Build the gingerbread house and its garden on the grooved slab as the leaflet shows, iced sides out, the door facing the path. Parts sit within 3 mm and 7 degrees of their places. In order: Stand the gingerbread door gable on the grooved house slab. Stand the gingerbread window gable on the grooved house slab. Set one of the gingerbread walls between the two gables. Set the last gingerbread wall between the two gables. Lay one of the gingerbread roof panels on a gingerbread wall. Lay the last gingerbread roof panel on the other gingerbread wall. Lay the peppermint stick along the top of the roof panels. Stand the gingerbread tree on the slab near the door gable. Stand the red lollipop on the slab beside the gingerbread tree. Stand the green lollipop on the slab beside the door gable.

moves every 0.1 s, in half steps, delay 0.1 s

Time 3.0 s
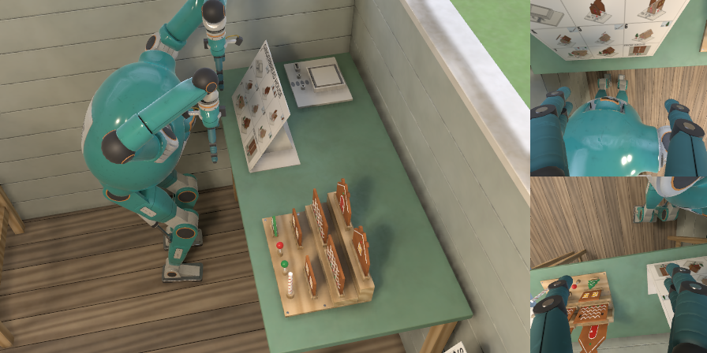C549 R453807551501600500493500600126t500425646i512574647m488574647e392777518 L456803627500600500507501400126t500575645i512426647m488426647e451768697

hold
R497494499e493490505 L498494501e506502498
R496478501e480468514 L496478501501500497500e514498493
R496460501501500497500e474446518 L494460499e514486488
R496448501e473434521 L494446499e507474488
R494442499501500497500e476432521 L494442499500500500500e501470487
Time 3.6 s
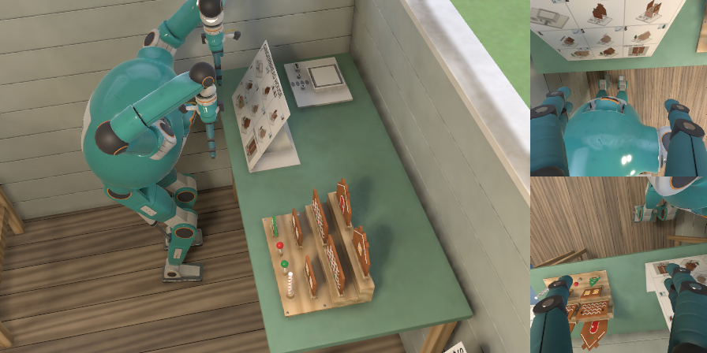C549 R452798551502600500493500600126t500425646i512574647m488574647e387767522 L455795627501600500508500400126t500575645i512426647m488426647e453765695

R497450499e481436515 L497452499e496468491
R500460500e485438510 L500460500502500499500e492468496
R503466501e490438510 L503464501500500500500e491470497
R507476500499500503500e496440508 L507478500e493480500
R510494500e506460505 L513496501499500503500e502498499
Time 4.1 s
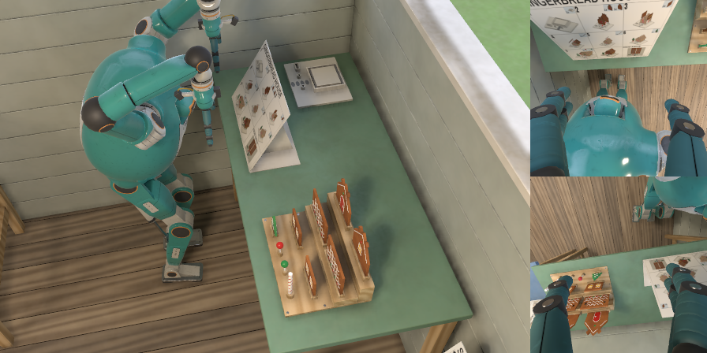C549 R452787551502600500493500600126t500425646i512574647m488574647e384750526 L454783627502600500508500400126t500575645i512426647m488426647e451757693

R510506500499500503500 L510506500501500504500e506508498
Le507508495
hold
hold
hold
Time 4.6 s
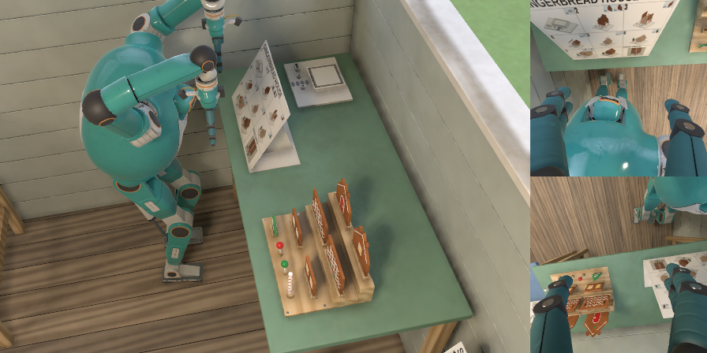C549 R453788551501600500493500600126t500425646i512574647m488574647e385748526 L456784627499600501508501400126t500575645i512426647m488426647e452758693

B501498498
B505495494
B509491488
B513486483
B517481478
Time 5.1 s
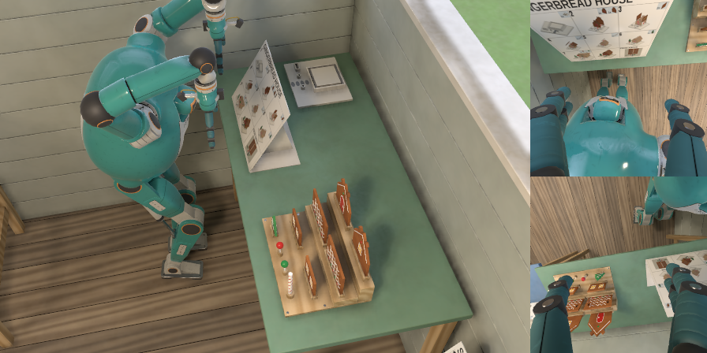C549 R454788545501600500496500600126t500425646i512574647m488574647e385748522 L459784621500600501504501400126t500575645i512426647m488426647e457758687

B521477473
R501500497 B523474469
B526471465
B528469462
B530466459
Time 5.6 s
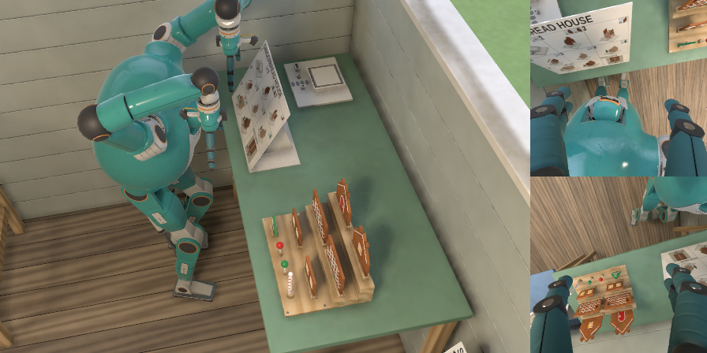C549 R457788523501600500508500600126t500425646i512574647m488574647e385748508 L471784597500600501492501400126t500575645i512426647m488426647e477758663

B532464456
L501500497 B533462455
B534461454
B534461454
B534462454
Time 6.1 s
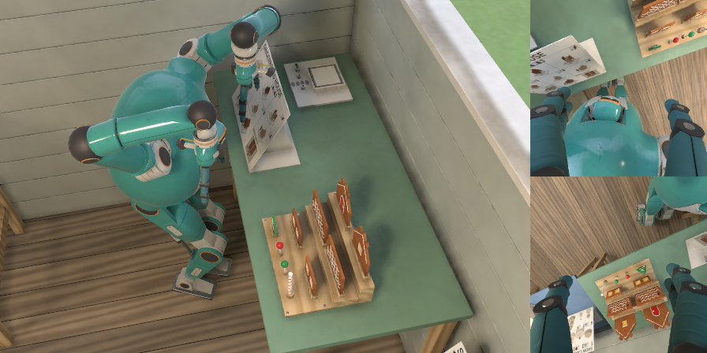C549 R456788490501600500525500597126t500425646i512574647m488574647e383748489 L483784561500600501475501403126t500575645i512426647m488426647e500758626

B533462455
B532463456
B531465458
B529468461
B526470464
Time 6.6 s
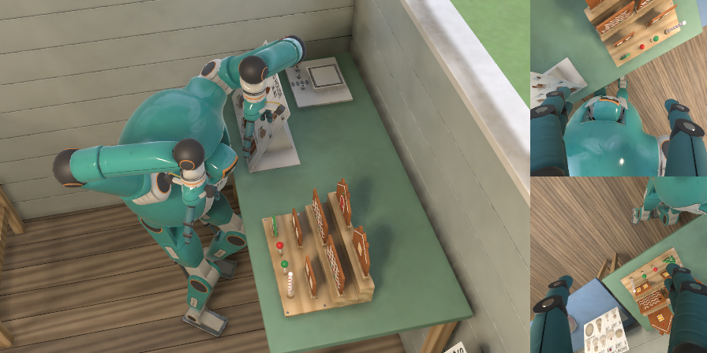C549 R449788460501600500541500591126t500425646i512574647m488574647e377748471 L488784526500600501459501409126t500575645i512426647m488426647e515758587

B524473468
B521477472
B517481477
B514485481
B510489487
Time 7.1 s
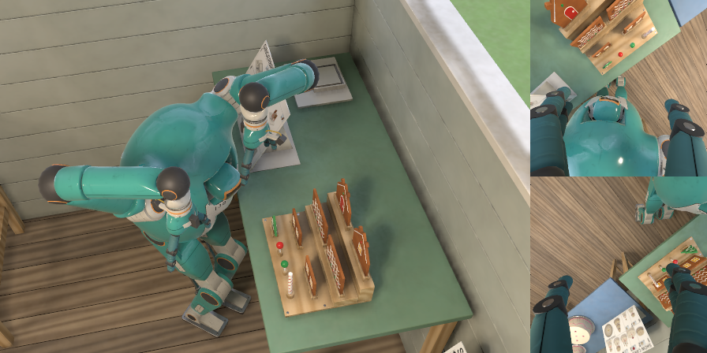C549 R443788443501600500550500587126t500425646i512574647m488574647e372748461 L488784504500600501450501413126t500575645i512426647m488426647e521758562

B506494492
hold
hold
hold
hold
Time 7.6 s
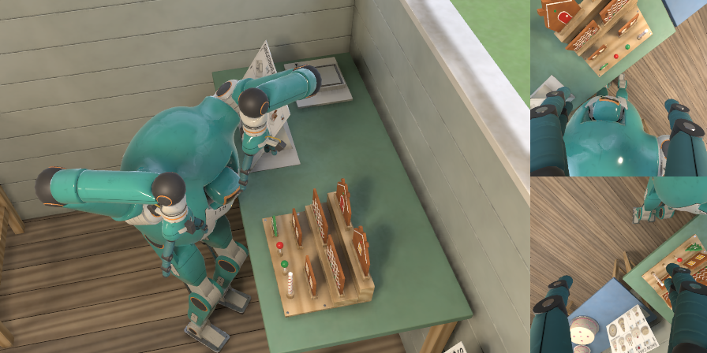C549 R442788441501600499551500586126t500425646i512574647m488574647e371748460 L487784502500600501449501414126t500575645i512426647m488426647e522758559

hold
L514504500498492501500t500495500i500505500m500505500e505494514
L531508503498484501500t500488500i500512500m500512500e509486530
L547514504497474502500t500488500i500512500m500512500e511482544
L558518504494468502500t500490500i500511500m500511500e512482553
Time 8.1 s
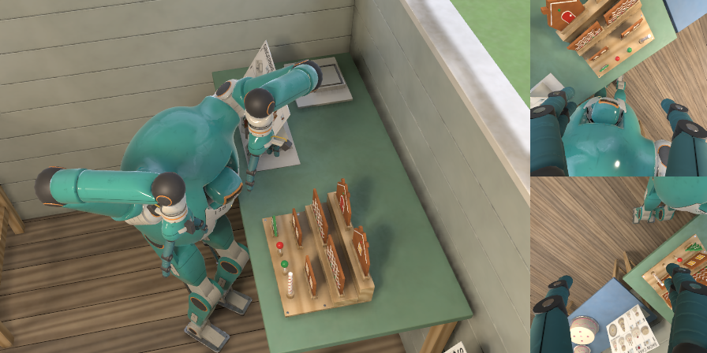C549 R442788441501600499551500586126t500425646i512574647m488574647e371748460 L493786502499600500459499409111t500565646i512436647m488436647e523756564

Re500502500 L564518505494464502500t500493500i500511500m500511500e512486553
L564520505495464503500t500494500i500511500m500511500e515498540
L563522508498462504500t500495500i500511500m500511500
L561514507496462501500t500494500i500511500m500511500
L562520509497462502500t500493500i500511500m500511500
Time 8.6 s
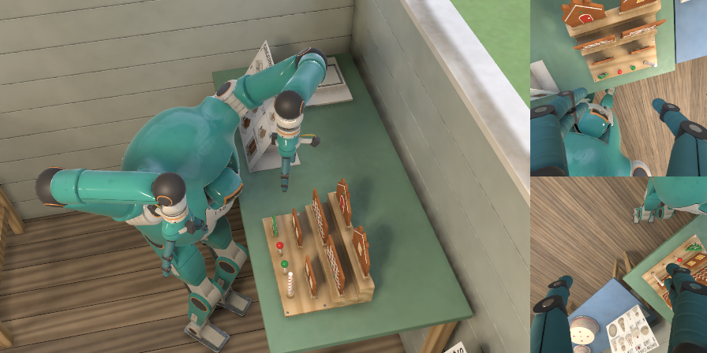C549 R442788441501600499551500586126t500425646i512574647m488574647e371748460 L511791503498600495494495400087t500556646i512452647m488452647e528756576

L559522508495464503500t500492500i500511500m500511500
L559522508495462503500t500491500i500512500m500512500
L557522509497462502500t500491500i500512500m500512500
L554522512498462504500t500491500i500512500m500512500
L550522512498464504500t500492500i500511500m500511500
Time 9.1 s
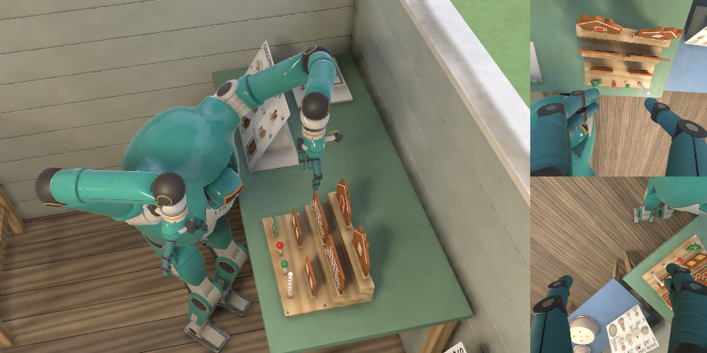C549 R442788441501600499551500586126t500425646i512574647m488574647e371748460 L526798506497600491529492405057t500543646i512469647m488469647e533760583

L548524510497464502500t500489500i500506500m500506500
L547522512497462502500t500488500i500505500m500505500
L543522514498462504500t500488500
L539524514498462504500t500497499i500504499m500504499
L536524514498462504500t500490497i500509498m500509498
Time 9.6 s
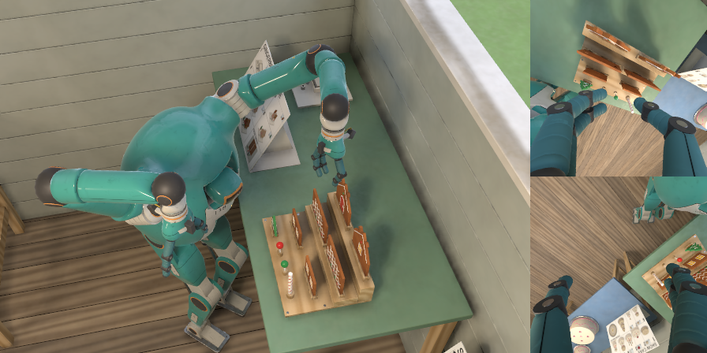C549 R442788441501600499551500586126t500425646i512574647m488574647e371748460 L539804509498599487561491422034t500528646i512477647m488477647e536764589

L533524513499464503500t500496500i500500499m500500499
L530524516499464503500t500497500i500498500m500498500
L526524516498462504500
L523522516498462504500
L521522517498462504500
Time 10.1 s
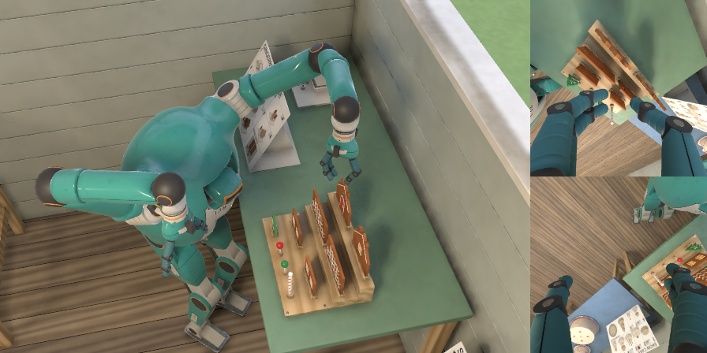C549 R442788441501600499551500586126t500425646i512574647m488574647e371748460 L547811513499599485585493448030t500525645i512477646m488477646e538766595

L520524518499462506500
L517524518499464506500
L514524517499464503500
L514522517499462503500
L511524519501462504500
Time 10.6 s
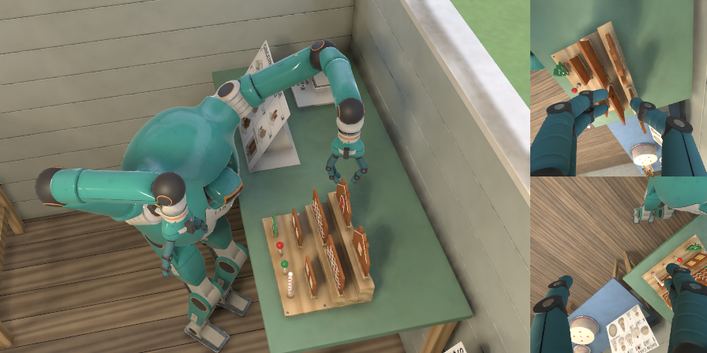C549 R442788441501600499551500586126t500425646i512574647m488574647e371748460 L551817518501599485598496482030t500525645i512477646m488477646e539768600

L510526522498464504500
L507524522499466503500
L506522520499468503500
L504518517499474503500
L502514513499480503500
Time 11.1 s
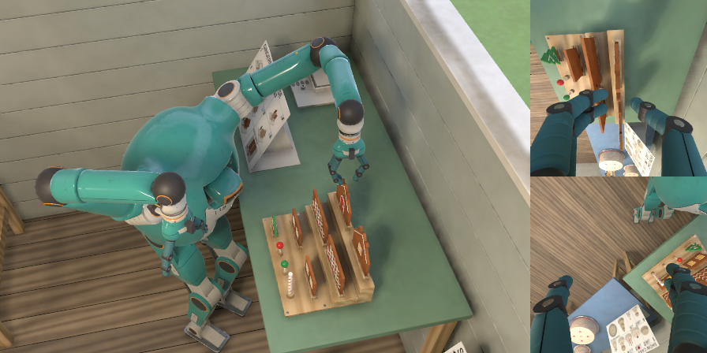C549 R442788441501600499551500586126t500425646i512574647m488574647e371748460 L553823524503599484599499513030t500525645i512477646m488477646e539770606

L500508507
L499502503500496500500
hold
hold
L498512501501500502500t500496500i500503500m500503500
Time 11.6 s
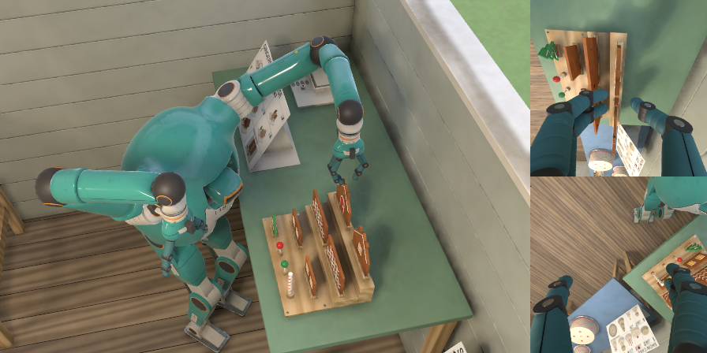C549 R442788441501600499551500586126t500425646i512574647m488574647e371748460 L553824524503599484598500518030t500525645i512477646m488477646e539770607

L497524502i500504500m500504500
L497528502501500502500t500496500
L499528498t500496500i500504500m500504500
L499530496t500496500i500504500m500504500
L499532496t500496500i500504500m500504500
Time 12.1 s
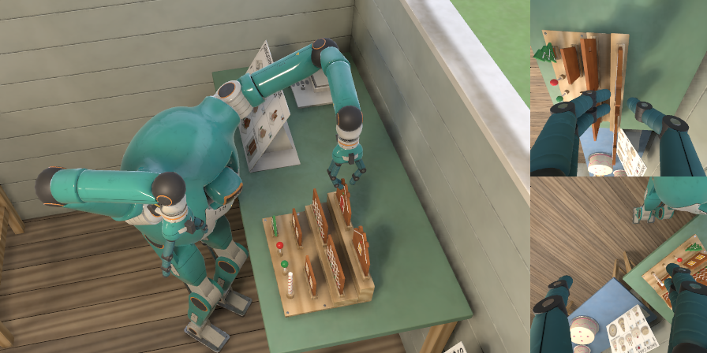C549 R442788441501600499551500586126t500425646i512574647m488574647e372748460 L553832524502599485598501518020t500519645i512482646m488482646e540773607

L502530496t500496500i500504500m500504500
L501528497t500496500i500504500m500504500e503504493
L501516497t500496500i500504500m500504500
L499504498t500496500i500504500m500504500
Lt500496500i500504500m500504500
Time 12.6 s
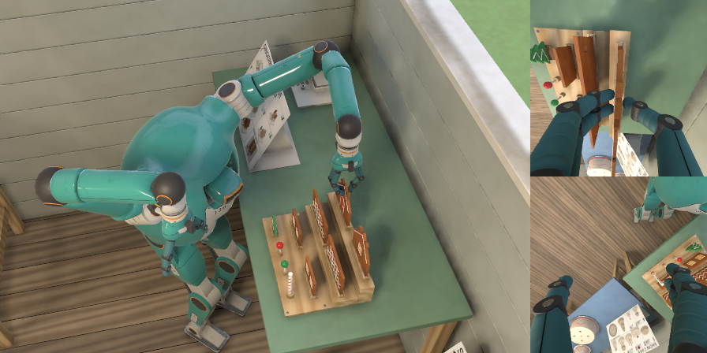C549 R442788441501600499551500586126t500425646i512574647m488574647e371748460 L553837524502599485598501518008t500513645i512488646m488488646e541774606

Lt500496500i500504500m500504500
Lt500501500i500504500m500501500
L500498500t500495498i500503499m500503499
L500486500t500486493i500510495m500510495
L502470499t500477487i500516492m500516492
L500462500t500476486i500517491m500518491
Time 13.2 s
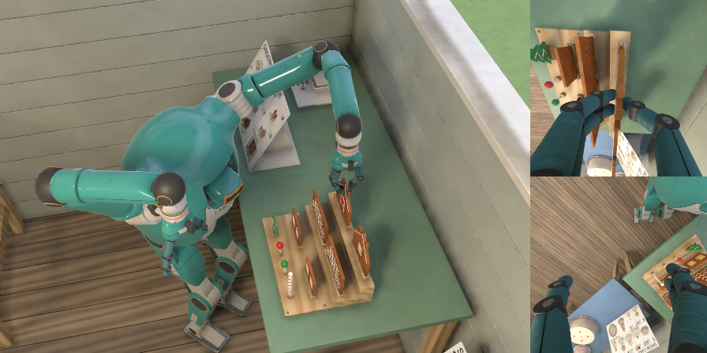C549 R442788441501600499551500586126t500425646i512574647m488574647e371748460 L553834524502599485598501518003t500510645i512491646m488490646e540773606

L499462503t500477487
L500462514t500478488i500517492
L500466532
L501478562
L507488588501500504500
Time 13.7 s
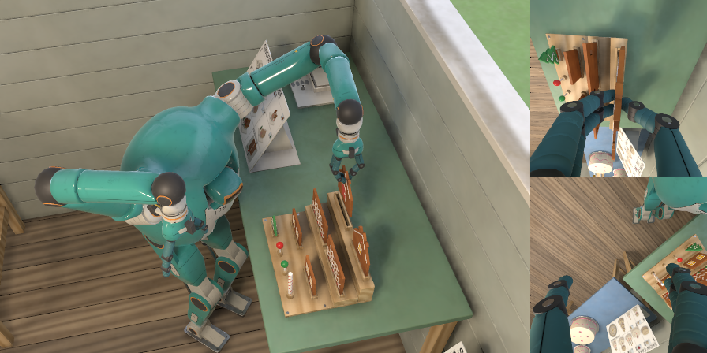C549 R442788441501600499551500586126t500425646i512574647m488574647e371748460 L553825531502599485598501518002t500509644i512491646m488491646e538771613

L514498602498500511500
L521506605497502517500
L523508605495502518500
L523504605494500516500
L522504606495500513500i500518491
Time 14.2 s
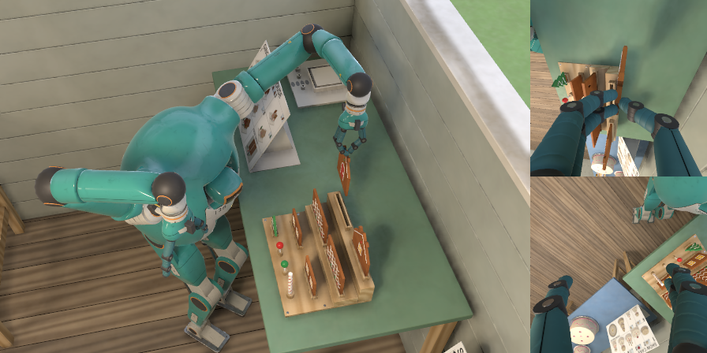C549 R442788441501600499551500586126t500425646i512574647m488574647e371748460 L558826559489598481597515517000t500501640i512497644m488497643e531778637

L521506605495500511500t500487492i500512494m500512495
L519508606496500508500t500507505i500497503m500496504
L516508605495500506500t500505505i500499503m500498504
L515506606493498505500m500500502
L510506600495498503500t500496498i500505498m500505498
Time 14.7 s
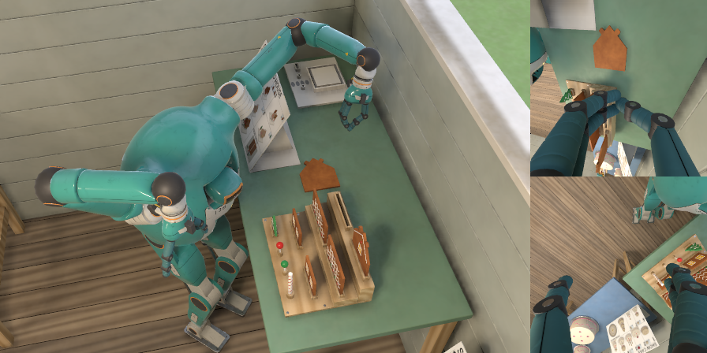C549 R442788441501600499551500586126t500425646i512574647m488574647e371748460 L563827589482595475596523517000t500505645i512495646m488495647e519783653

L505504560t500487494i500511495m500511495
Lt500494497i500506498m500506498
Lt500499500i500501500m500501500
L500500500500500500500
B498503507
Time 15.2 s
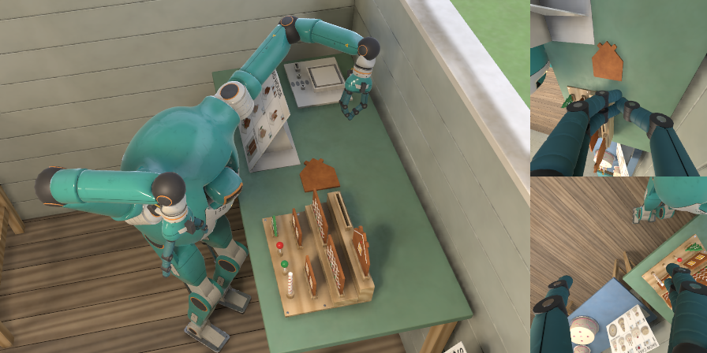C549 R442788441501600499551500586126t500425646i512574647m488574647e371748460 L564828596481595474596524517000t500504644i512496646m488496646e515784656

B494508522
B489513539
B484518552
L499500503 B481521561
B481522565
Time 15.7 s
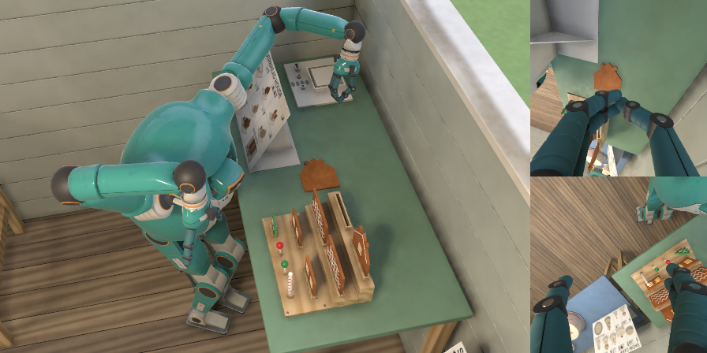C549 R457788454501600499537500593126t500425646i512574647m488574647e384748462 L553828627485595471592524531000t500504644i512496646m488496646e496784678

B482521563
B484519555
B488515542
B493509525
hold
